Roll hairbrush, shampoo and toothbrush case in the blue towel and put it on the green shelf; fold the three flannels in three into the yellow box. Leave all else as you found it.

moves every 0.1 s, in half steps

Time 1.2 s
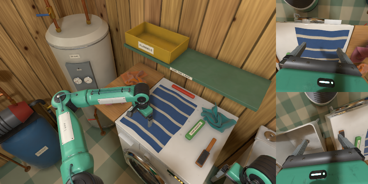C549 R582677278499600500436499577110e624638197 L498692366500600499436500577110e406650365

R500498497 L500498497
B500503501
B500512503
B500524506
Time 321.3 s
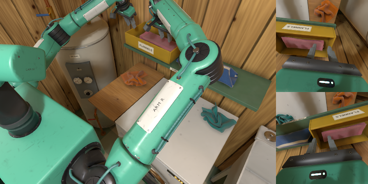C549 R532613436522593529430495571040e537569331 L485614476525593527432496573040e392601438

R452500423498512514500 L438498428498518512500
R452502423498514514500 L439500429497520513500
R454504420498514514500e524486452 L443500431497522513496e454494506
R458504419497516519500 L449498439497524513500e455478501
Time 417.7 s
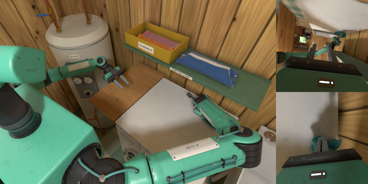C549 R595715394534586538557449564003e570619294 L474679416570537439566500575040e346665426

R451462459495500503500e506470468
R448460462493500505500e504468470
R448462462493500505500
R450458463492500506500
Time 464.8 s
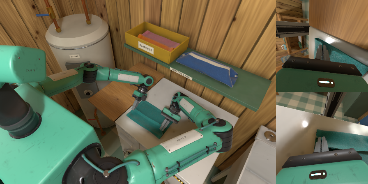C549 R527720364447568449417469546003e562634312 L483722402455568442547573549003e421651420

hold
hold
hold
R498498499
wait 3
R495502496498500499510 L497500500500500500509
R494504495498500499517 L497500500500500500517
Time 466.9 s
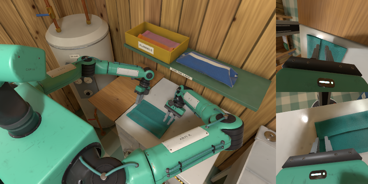C549 R534712372456582464428491569020e565623310 L491717412468584457557553562020e420643424

R508492509498528480500 L506494508509500492500
R508492509498528480500 L506492508511500493500
R506494508498528480500 L504494508512500492500
R505494507497528482500 L502494507510500491500
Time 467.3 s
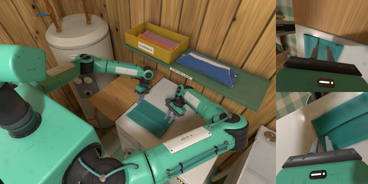C549 R537711374462588473446503584024e566619308 L493716414473590466560543567024e418640426

R505494507498528480500 L503494505510500491500e496486507
R506496508498528480500 L503494505510500491500
R506494508498526480500 L503494505512500492500
R506494508498526480500e495482512 L505496507512500492500
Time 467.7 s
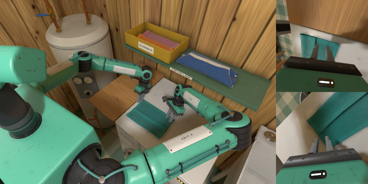C549 R539710376470593478466511593024e566615307 L495715415479594474563534570024e416637428

R506496508498528480500e494478513 L505496507509500492500
R506498508497528482500 L504496508509500492500
R505498509498528483500 L504498508509500492500
R505498509501530483500 L505500507509500492500
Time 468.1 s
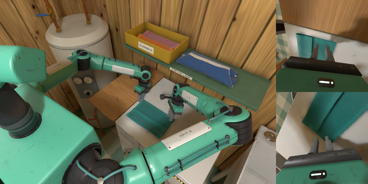C549 R540711378479596482489516598024e565611309 L496715417485597480565525572024e415636429

R508500509504530485500 L506500508509500492500
R508502509505530488500e502504494 L506500508509500492500
R506504508506530489500e505516491 L506502508509500492500
R508506509506532489500e503514497 L505502509509500492500
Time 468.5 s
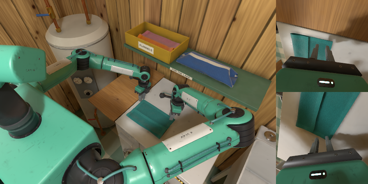C549 R543712380484598490513512598024e566610307 L498716419490599487566516574024e414635429

R508508509505532488500e500504500 L506504508509500492500
R508508509506530487504 L506504508509500492503
R508510509506530487500 L506506508509500492500
R508512509506532489500e499510504 L506506508508500494500
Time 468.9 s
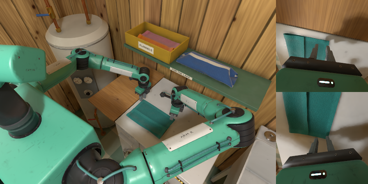C549 R545714382492600497537506593028e566610307 L500718421496600494566507574027e413634430

R507514511506532489500e500522503 L506508508508500494500
R508514509505532488500e500524503 L506508508509500492500
R508514509506530487500e497512510 L505510507509500492500
R508514509507530488500e493502518 L505510507508500494500
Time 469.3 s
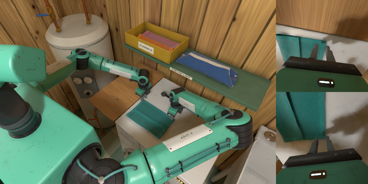C549 R547718385500600502559498581028e566613307 L502720423501600501567499574027e413635430

R504512508505524491500e493502518 L503506505507500495500
R501506506502514494500e495504512 L501502506505500497500
L500500503
R498500499500502500500
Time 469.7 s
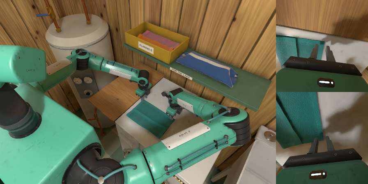C549 R548720386504600503566495575028e565613309 L503721424503600504567495574027e413635430

hold
hold
R497502497 L497502500
R498508496 L497508500
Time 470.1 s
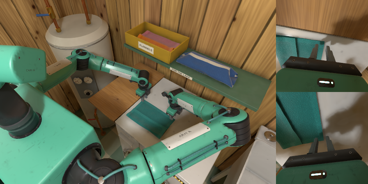C549 R548720386503600503566495575028e565613309 L503722424503600504567495574027e413635430

R497512495 L498512499501498498500
R497514495501500498500e503524497 L498514499
R497516495e502532494 L498516499e505508494
R498516493e501530496 L498516499498500499500e507510495
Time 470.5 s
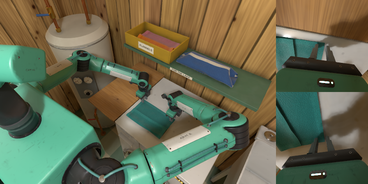C549 R548724385504600504566495575028e566617308 L503725424503600504566495575027e413637429

R497512495 L498510499
R497506497 L497506500
hold
L497502500
hold
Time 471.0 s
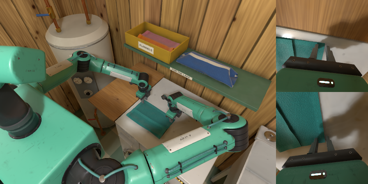C549 R548725384504600504566494575028e566619307 L503727424504600503566495575027e413638429

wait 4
R497504497 L497504500
R497504497500500500496 L497504500501500498496
hold
R495502496500500500496 L494504498
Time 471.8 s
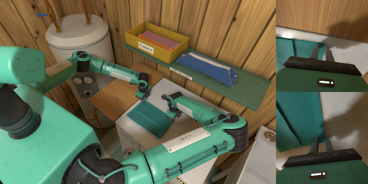C549 R548725384504600504566495575020e566619307 L503727424504600504566494575023e413638429

R495504496 L494504498500500500496
R494504495500500500496 L493504496
L494504495502500501496
R494504495500500500496 L494504495
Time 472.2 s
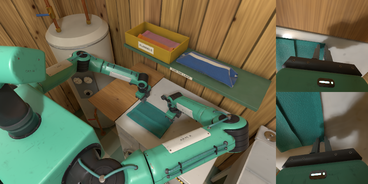C549 R547725384504600504566495575012e566619307 L502727423504600504566494575015e413638429

R495504493 L494504495500500500496
R495504493500500500497
R495504493 L494504495500500500497
R494504495498500499497 L494504495
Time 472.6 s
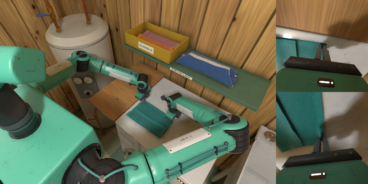C549 R546725383504600504566494575004e566619306 L502727423504600504566494575006e413638429

R494504495 L493504496500500500497
R494504495500500500497 L493504496
hold
hold
hold
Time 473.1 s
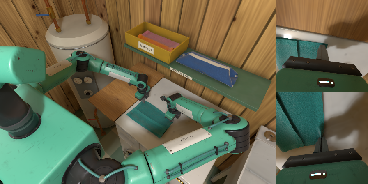C549 R546725383504600504567494574003e566619306 L501727422504600504566494575000e412638430

L497496500497500503508
R497504495498500499506 L500486503494500508531
L505486507492500509500
L508490509491500508500
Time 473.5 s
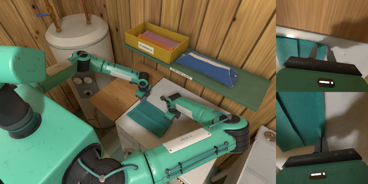C549 R546725382504600504567494574003e566619306 L502725423500600500566500575031e414638429

L505502507492500506500
R497504497 L503510503496500505500
L500514500
L497512500500500500500
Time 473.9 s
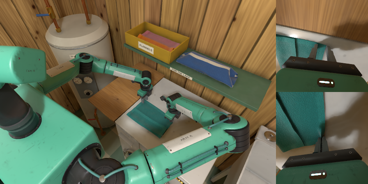C549 R546725382504600504566494574003e566619306 L503727424496600496566505575031e417640427

hold
L497504500
hold
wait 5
L496506499500500500496
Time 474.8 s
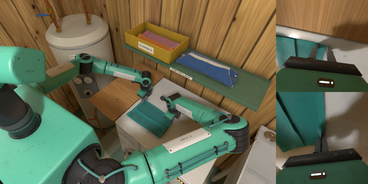C549 R546725382504600504567494574003e566619306 L503727424496600496566506575031e417640426

L494504498
L494504498501500498496
hold
L494504498500500500496
